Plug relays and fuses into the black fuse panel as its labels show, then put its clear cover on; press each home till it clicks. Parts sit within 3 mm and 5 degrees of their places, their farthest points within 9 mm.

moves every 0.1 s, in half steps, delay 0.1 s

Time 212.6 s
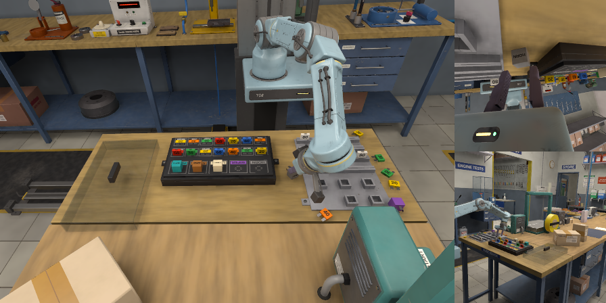C541 R540643393475582551411500455034e556571443

hold
hold
R498510504502502500500
R495520508
R493522507502502500500
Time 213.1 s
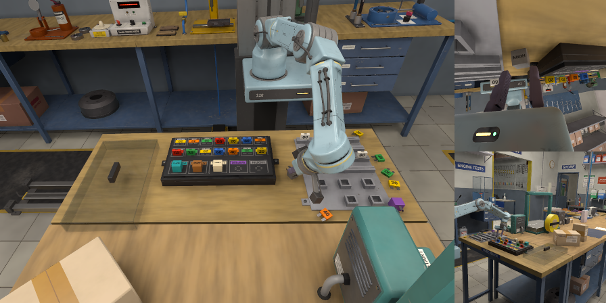C541 R540645394475582552410501456034e556572443

R495518506
R497514506
R500510504
R500504502
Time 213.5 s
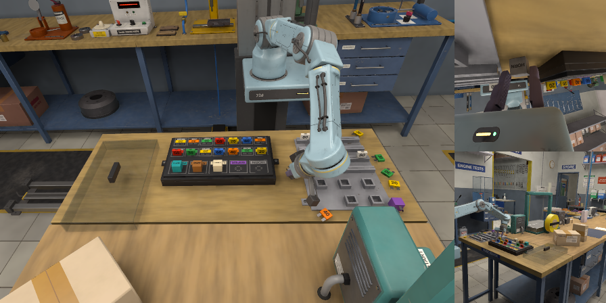C541 R539648395475582552410501456034e555573443

hold
hold
R500500500500500498482
hold
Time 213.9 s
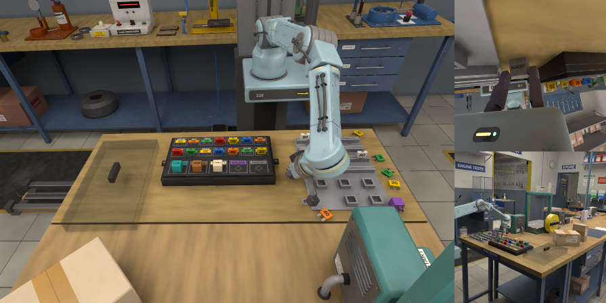C541 R539649395476582552410501456031e555573443

R500500500500500500500
hold
hold
hold
R500486500
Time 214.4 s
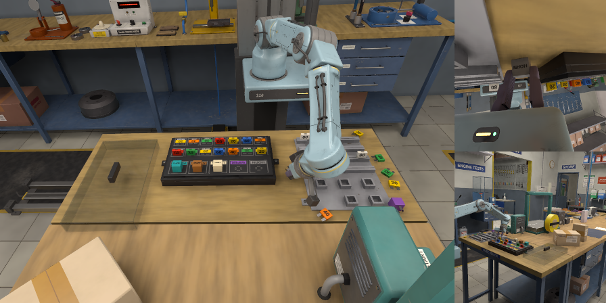C541 R539649395476582552410501456025e555573443

R498472500498500500500
R496464500488502497500
R492466501478504496500
R486466503471506493500
